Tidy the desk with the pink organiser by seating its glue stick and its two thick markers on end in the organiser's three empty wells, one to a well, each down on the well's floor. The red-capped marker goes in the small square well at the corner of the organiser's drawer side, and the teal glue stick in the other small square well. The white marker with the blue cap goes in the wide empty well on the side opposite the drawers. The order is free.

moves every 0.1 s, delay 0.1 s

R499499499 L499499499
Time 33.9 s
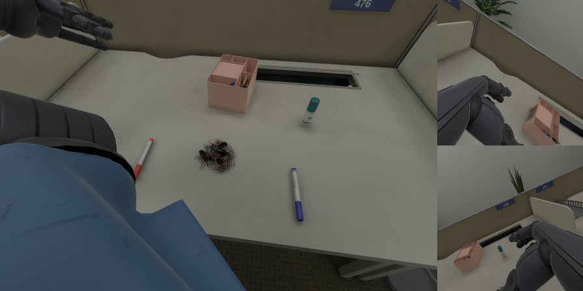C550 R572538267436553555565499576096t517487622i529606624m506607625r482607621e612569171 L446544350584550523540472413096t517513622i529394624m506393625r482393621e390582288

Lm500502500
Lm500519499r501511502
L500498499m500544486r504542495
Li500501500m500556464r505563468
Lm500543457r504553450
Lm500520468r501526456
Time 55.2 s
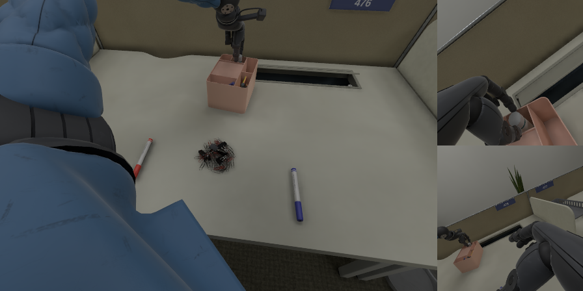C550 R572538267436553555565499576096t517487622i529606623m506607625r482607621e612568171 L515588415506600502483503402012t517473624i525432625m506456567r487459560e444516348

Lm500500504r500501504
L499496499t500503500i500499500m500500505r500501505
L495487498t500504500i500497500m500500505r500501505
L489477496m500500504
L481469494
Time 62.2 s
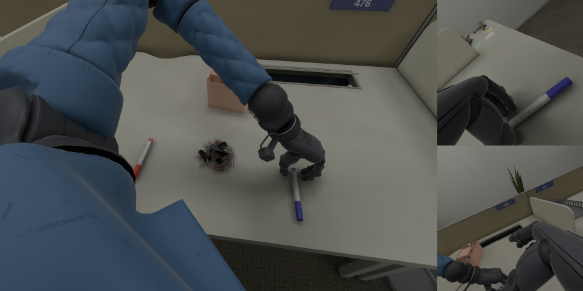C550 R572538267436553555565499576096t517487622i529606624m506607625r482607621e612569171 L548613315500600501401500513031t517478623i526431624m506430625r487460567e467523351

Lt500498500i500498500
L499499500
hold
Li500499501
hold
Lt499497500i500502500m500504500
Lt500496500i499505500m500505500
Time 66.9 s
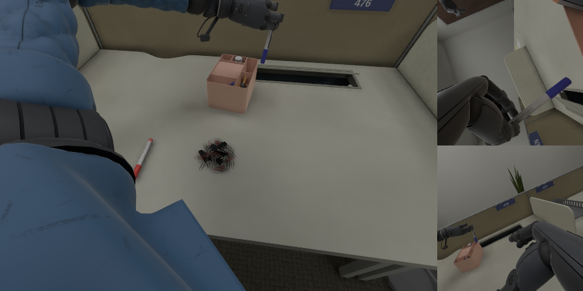C550 R572538267436553555565499576096t517487622i529606623m506607625r482607621e612569171 L534557407577520561438502578006t517466623i524443625m506444624r487458556e429526347

L480505513512502497500
L492513504505501499500
L498509500
hold
hold
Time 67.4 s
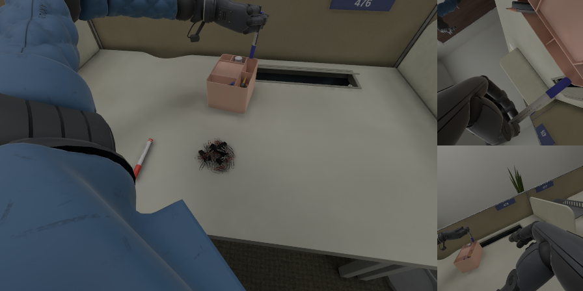C550 R572538267436553555565499576096t517487622i529606623m506607625r482607621e612569171 L529560411579512561439495579006t517466623i524443625m506444624r487458556e428530347

hold
Lt502489497i499507498m500505498r500499500
hold
L501497496
hold
hold
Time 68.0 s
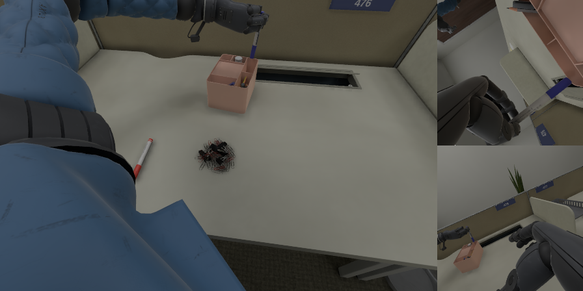C550 R572538267436553555565499576096t517487622i529606623m506607625r482607621e612569171 L529560411579512561439495579006t517467623i524444625m506444624r486457556e428530347

L499500498
L499509498
L499519498
L499527498501500500500
L499530498
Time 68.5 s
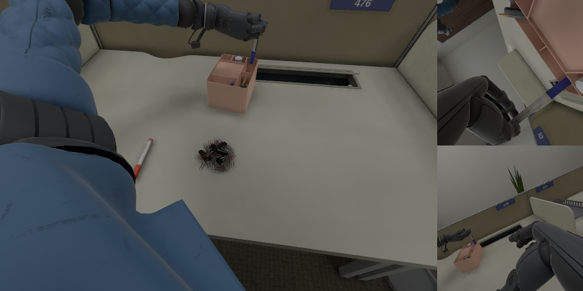C550 R572538267436553555565499576096t517487622i529606624m506607625r482607621e612569171 L529568411579511561439495579006t517467623i524444625m506444624r486457556e429532348

L498531498
L499529498
L499523498
L500516498
L499511498
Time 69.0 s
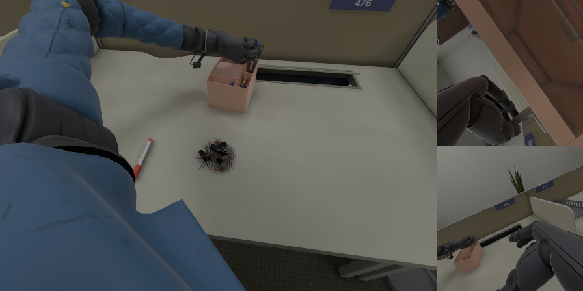C550 R572538267436553555565499576096t517487622i529606623m506607625r482607621e612569171 L529583411579511561439494579006t517467623i524444625m506444624r486457556e433537350

L499508498
hold
L500499499
hold
hold
hold
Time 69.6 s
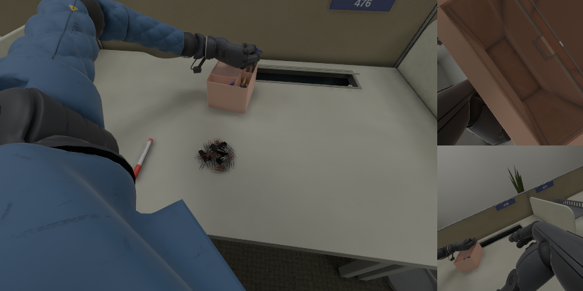C550 R572538267436553555565499576096t517487622i529606623m506607625r482607621e612569171 L529585411579511561439494579007t517467623i524444625m506444624r486457556e434537350

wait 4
Lt501494499i500504499m500502499
Lt500499500i500501500m500501500
Lt500501500i500499500m500499500
Lt500501500i500498500m500498500
L499498499t500502500i500497500m500497500
Lt500503500i500497500m500497500
Lt500505500i501492500m500493500r500501504
